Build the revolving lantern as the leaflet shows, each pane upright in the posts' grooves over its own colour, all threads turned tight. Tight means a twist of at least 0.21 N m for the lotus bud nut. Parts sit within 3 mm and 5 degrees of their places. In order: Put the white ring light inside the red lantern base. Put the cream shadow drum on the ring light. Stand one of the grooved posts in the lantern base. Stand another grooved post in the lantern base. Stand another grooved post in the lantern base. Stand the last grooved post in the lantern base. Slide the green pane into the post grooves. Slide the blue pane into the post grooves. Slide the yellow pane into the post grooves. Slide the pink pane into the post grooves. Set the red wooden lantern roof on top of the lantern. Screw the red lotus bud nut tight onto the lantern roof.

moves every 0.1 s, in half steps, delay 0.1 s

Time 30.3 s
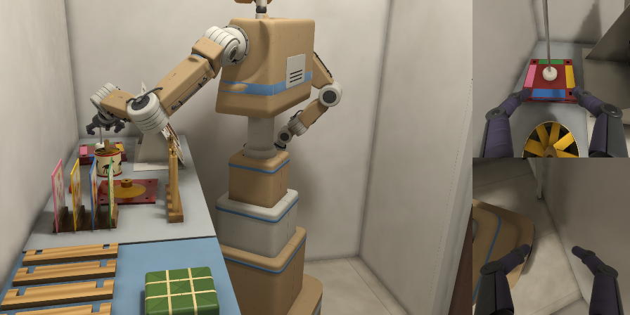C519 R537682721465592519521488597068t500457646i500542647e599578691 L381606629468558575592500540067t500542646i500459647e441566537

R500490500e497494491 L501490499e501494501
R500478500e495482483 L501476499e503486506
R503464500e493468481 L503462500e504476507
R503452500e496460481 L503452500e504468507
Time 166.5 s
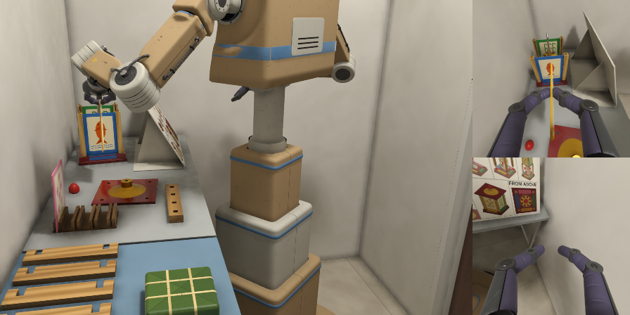C519 R500586708435564541528469591021t500481646i500519647e605549671 L391570592474556578595503530000t500508645i500494646e444541497

hold
hold
L501490513
L500480527
L498464548
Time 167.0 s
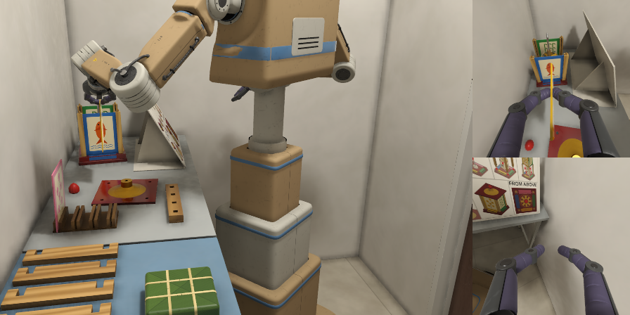C519 R500586708435564541528469591021t500481646i500519647e606549671 L390570593474556578595503530000t500508645i500494646e443542497

L497452565500498500500
L495440578
L494436582500498500500
L494434585500498500500
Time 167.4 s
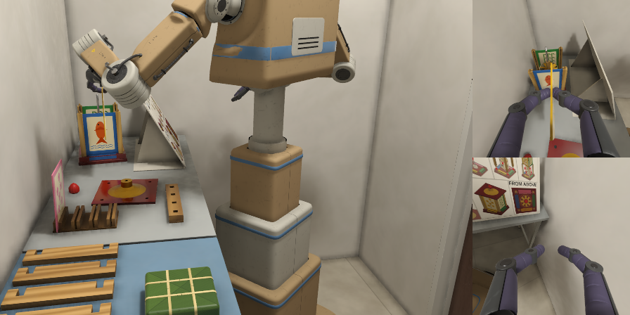C519 R500586708435564542528469591021t500481646i500519647e605549671 L389561606473556578595503531000t500508645i500494646e435541508

L495438583500498500500
L496440585500496500500
L496440588
L495444589500498500500
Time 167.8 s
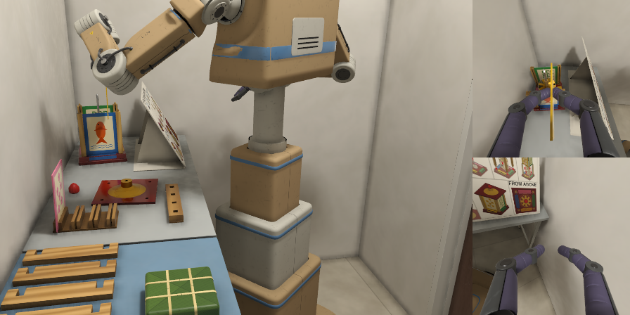C519 R500586708435564542528469591021t500481646i500519647e606549671 L387549624471556577594503533000t500508645i500494646e424536527

L493448590
L493456590503496500500
L495466586
L497482576
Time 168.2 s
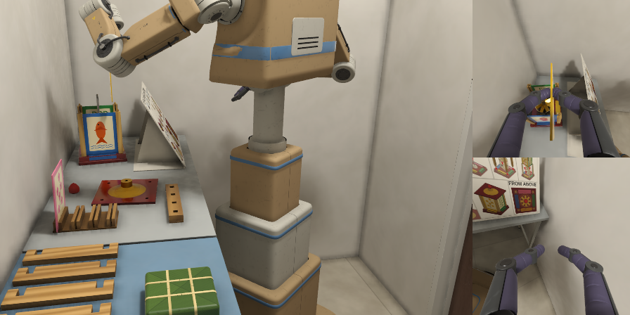C519 R501586708435564541528469591021t500481646i500519647e606549671 L386538644470556577594502534000t500508645i500494646e420528547

L496500561500498500500
L495520542
L497532530501498501500
L499542514
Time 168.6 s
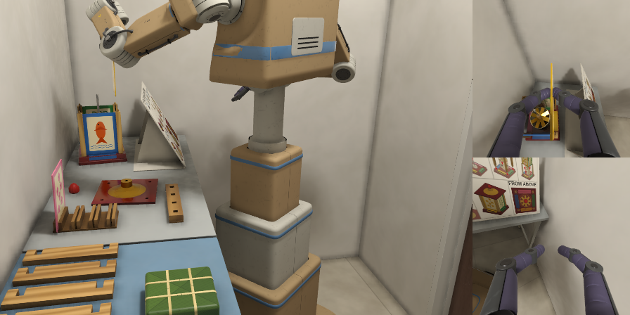C519 R501586708435564541528469591021t500481646i500519647e606548671 L384538658470557577594502535000t500508645i500494646e421524558

L500542503
L500534497
L502524496
L502514496
